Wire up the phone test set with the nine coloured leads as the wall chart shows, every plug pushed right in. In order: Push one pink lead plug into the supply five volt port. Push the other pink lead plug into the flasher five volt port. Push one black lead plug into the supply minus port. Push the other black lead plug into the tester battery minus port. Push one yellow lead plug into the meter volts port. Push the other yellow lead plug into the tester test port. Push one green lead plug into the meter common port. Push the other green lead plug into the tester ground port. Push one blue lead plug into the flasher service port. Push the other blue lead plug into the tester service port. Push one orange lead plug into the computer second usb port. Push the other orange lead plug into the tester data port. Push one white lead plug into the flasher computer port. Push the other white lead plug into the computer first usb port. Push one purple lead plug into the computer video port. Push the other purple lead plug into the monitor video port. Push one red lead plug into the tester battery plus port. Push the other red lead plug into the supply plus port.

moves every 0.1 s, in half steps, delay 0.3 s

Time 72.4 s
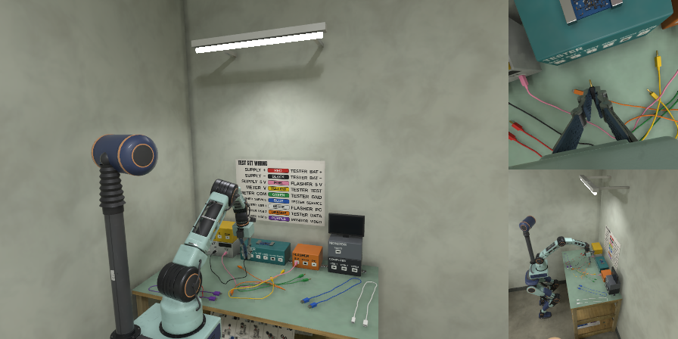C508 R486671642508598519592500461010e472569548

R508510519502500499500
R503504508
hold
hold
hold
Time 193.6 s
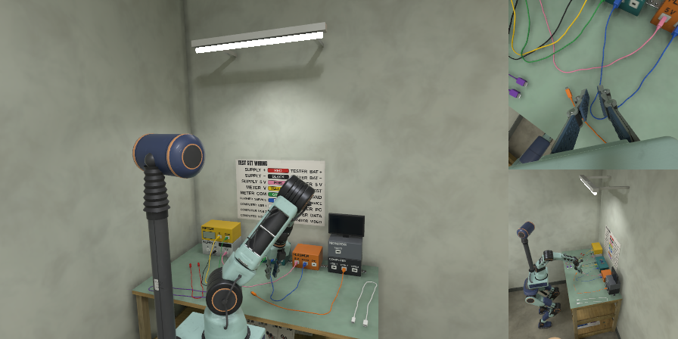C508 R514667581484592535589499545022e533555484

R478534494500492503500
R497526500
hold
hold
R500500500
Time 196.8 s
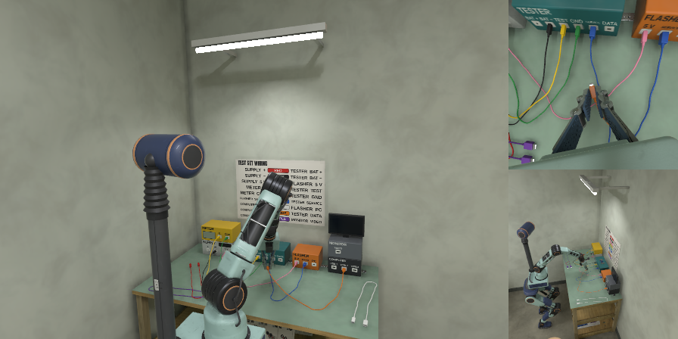C508 R515670611499593537600502499012e519557512

R529540563502514499500
R520538548502504499500
R514526535
R508512519
R503506508
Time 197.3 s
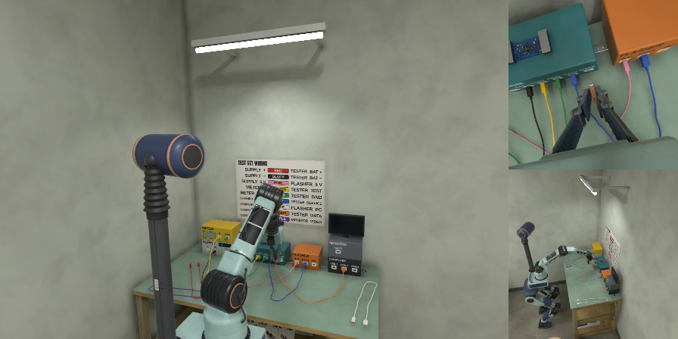C508 R526674635512593535593502464012e514570532

hold
hold
hold
hold
R501500502
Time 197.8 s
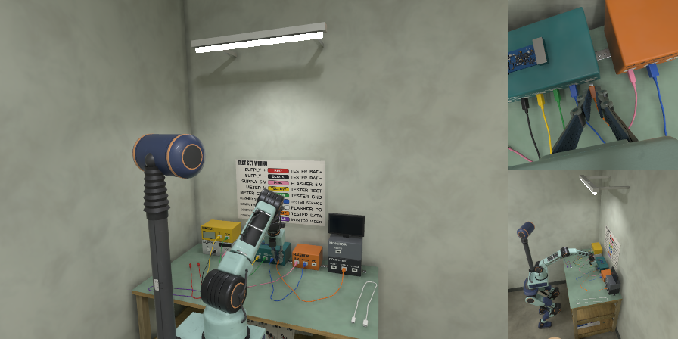C508 R528677640513593536593501464012e515576536

R502502506
R503502510
R503502510
R503500510
R504500512
R504500515
R506500518
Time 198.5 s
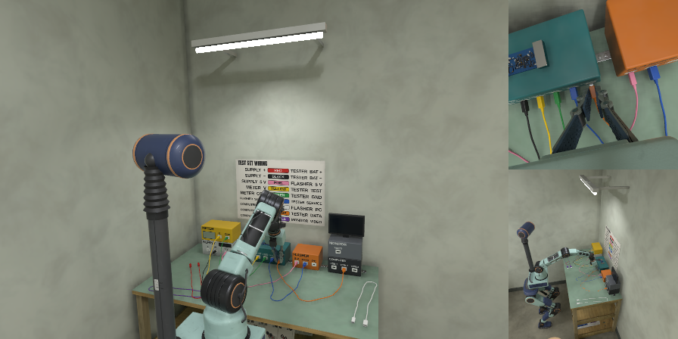C508 R529678642513593535593501464012e515578537

R508500519
R509500521
R506500518
hold
R507500515
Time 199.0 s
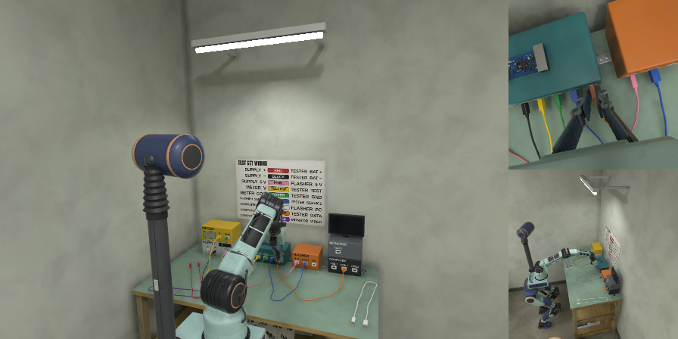C508 R529677644512593534593501463012e515580538

R505500509
R502500506
R501500502
R499500498
R500500497
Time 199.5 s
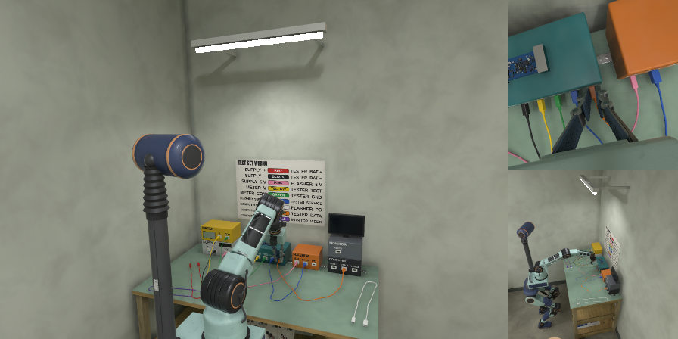C508 R529678644512593534593501463012e515580538

hold
hold
R499498498500500500510
hold
hold
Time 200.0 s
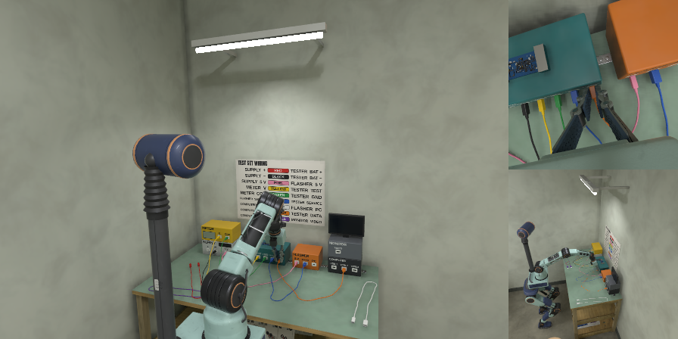C508 R529678643513593536593501464012e515579538

hold
R499496496
R496480485
R494460469500506500500
R504450444500524500500
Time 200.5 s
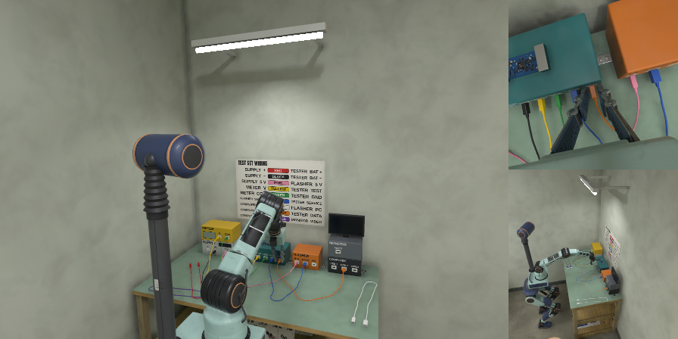C508 R529677643513593536593501464022e515578537

R518456422500542500500
R532474414500558500500
R543494416497568500500e464462480
R550502415497574500500e470476488
R552500417498574501500
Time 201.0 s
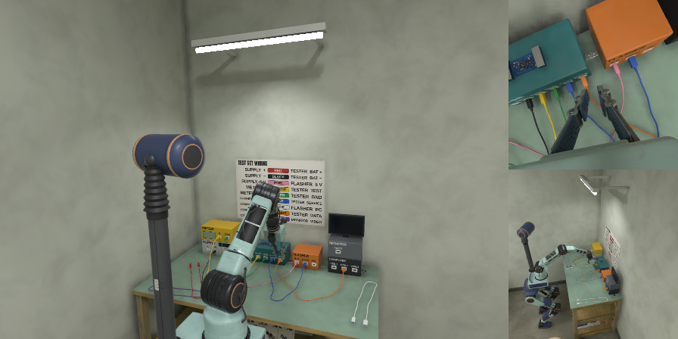C508 R531667629520592533583502445022e508562527

R550500415498574501500
R550500418497574500500
R550502418497574500500
R550500418497574500500
R551500419499572498500
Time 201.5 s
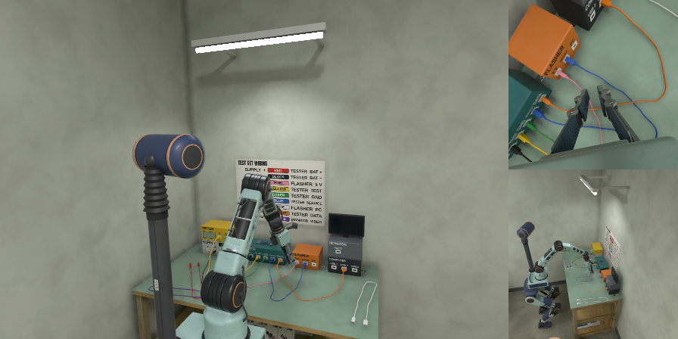C508 R544668606535593512529502404022e501557524

R551502419499572498500
R554502417498574501500
R554500417498572501500e530510499
R553500415499572498500e533510497
R556500416499572498500
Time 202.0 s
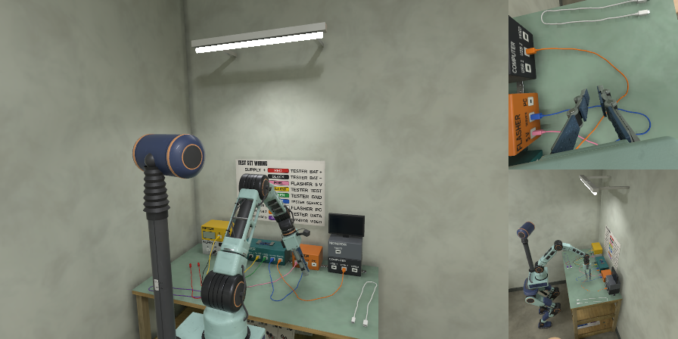C508 R556668586535593489468501405022e501557525

R554502417498572501500
R554502417498572501500
R554500417500570500500
R556500413499572498500
R555500414500572500500
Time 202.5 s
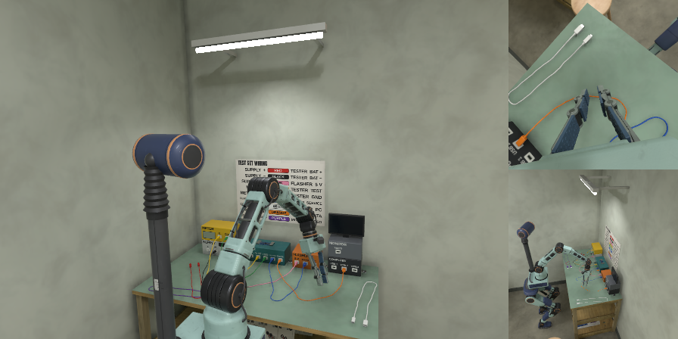C508 R573668561517593468412500453022e513561524

R554502417500570500500
R554508417500568500500
R546518426498562501500
R528530455500538500500
R511536484499514498500e522518496
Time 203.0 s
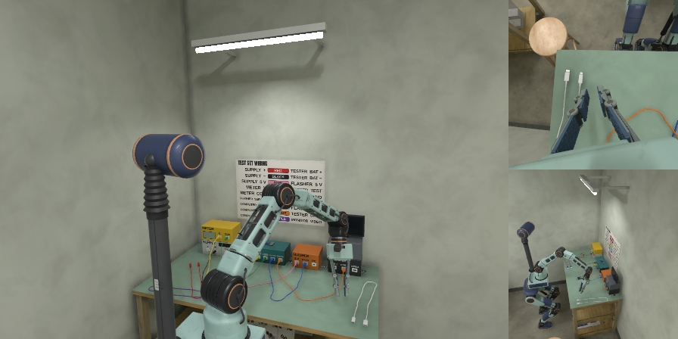C508 R588668538493593464402500519022e527568519

R500526497
R502510499
hold
hold
R498504501
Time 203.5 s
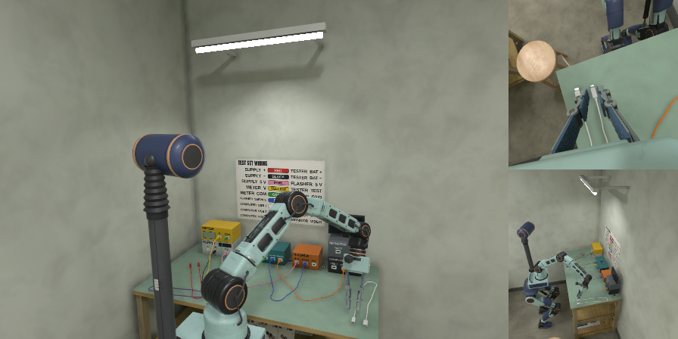C508 R593675529484593466409499542022e533572518

R500524500500498500500
R502546499500496500500
R502548499
R502536499
R500518500
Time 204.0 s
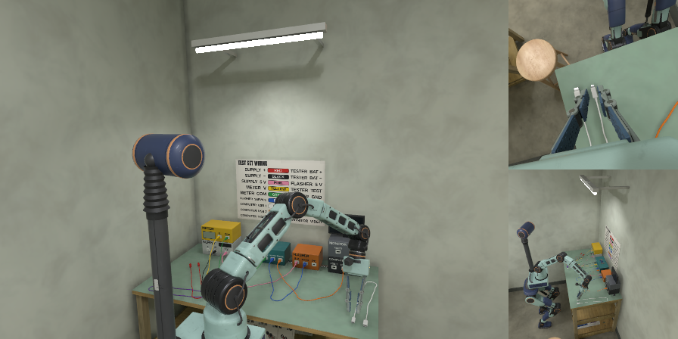C508 R593679529484593466409500541022e533573518

R500506500502500499478
hold
R500498500500500500500
hold
R500496500
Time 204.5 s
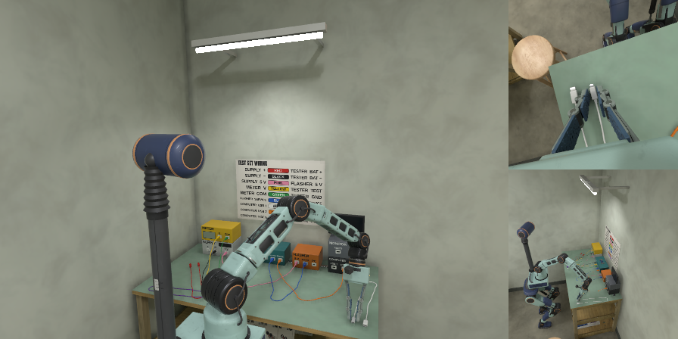C508 R593685529485593466409500540013e535576520

R500478500
R500456503500496500500
R495438519500480500500
R487438538500462500500
R481460553500446500500
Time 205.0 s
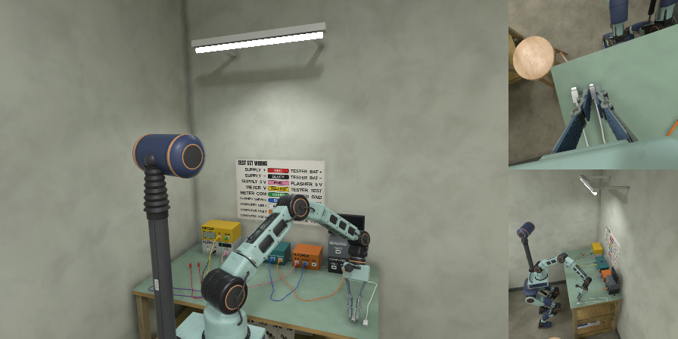C508 R593681529485593466408500539012e533574519

R478486560498438501500
R478498563497436500500
R479500564500434500500
R478498563502434499500e468478502
R478498563502434499500
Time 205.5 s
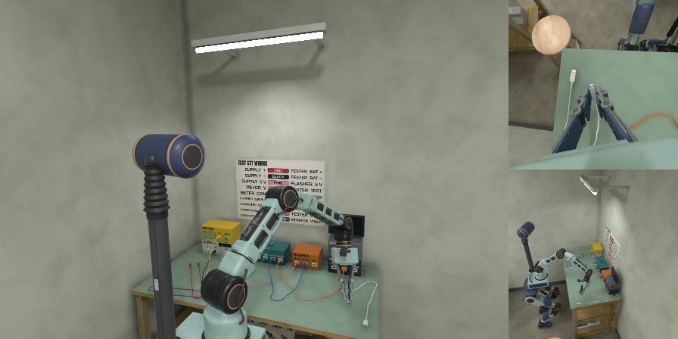C508 R589672542501593463400500497012e525568521

R478498563500436500500
R478498563501434502500
R478498560501434502500
R480498559502434499500
R480500562500434500500
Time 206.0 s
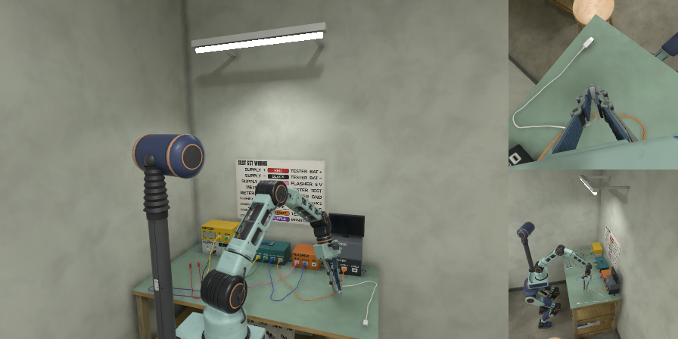C508 R582671561524593472424500435012e515562523

R480498562500436500500
R480498559501436502500
R481498558501434502500
R483498559503436500500e511490481
R481498560501434502500e516494482
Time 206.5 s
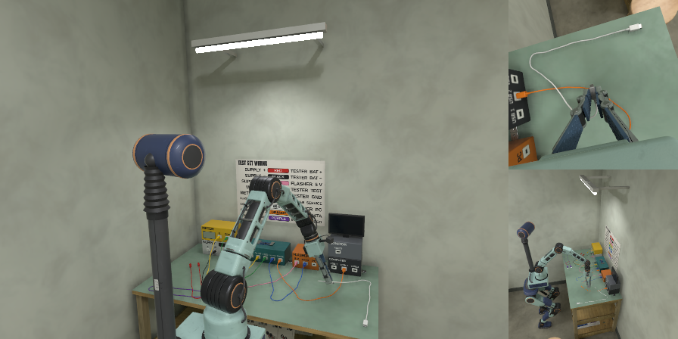C508 R577671577536593492477500403012e511558521

R483498559500434500500e521498484
R483498559500434500500
R483498559501434502500
R484498561503434500500
R484500561503434500500
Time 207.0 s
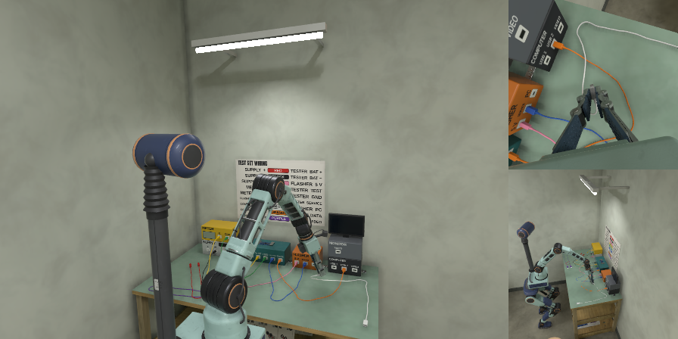C508 R572670592535593512532500405012e514557518

R484500561500434500500
R486502564500434500500
R489508564501440502500
R500526558501460502500
R510540555503480500500
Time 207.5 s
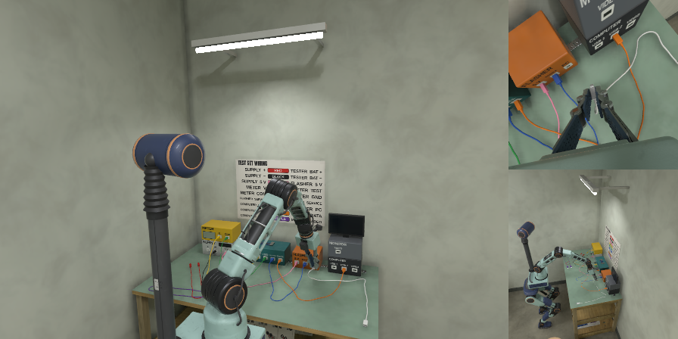C508 R568669608522593531581500441012e524561514

R513536546
R510522533
R506510518
R502504509
R501500502
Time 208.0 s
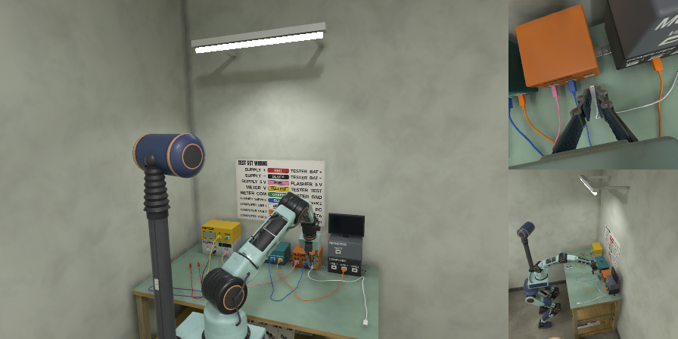C508 R570676622513592536593501463012e534576520

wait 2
R501500502
R504502505
R503502508
R503502510
R503500510
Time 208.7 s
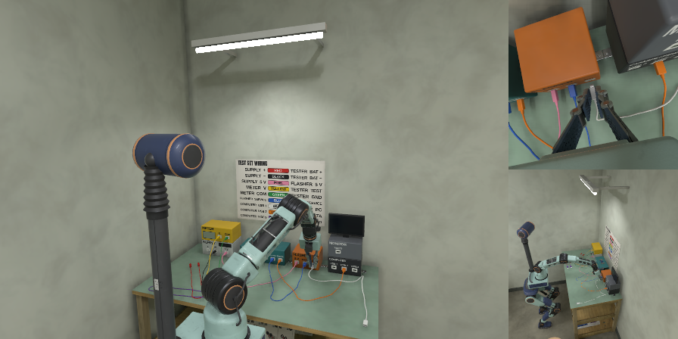C508 R570677624513592536593501463012e535579523

R503500508
R503500508
R503500510
hold
R500500500
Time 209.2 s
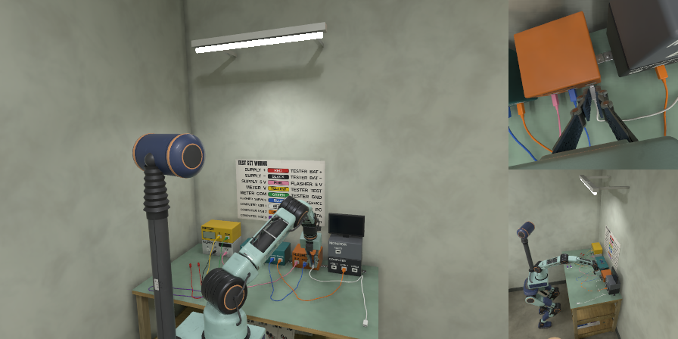C508 R571677626513592536593501463012e535581524

hold
hold
hold
hold
hold
